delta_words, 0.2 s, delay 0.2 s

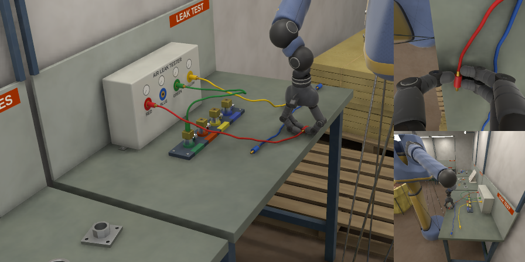R 297 848 1678, 5 100 7, -83 0 56, 11, tips 0 -21 159, 15 11 160, -15 15 160. Base. Camera 852, -3 44 90, 100 7 0

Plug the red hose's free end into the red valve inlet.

R left 1 up 8 tipnear 1 tipleft 1 close 11t500515492i500491494m500489494 B500500500
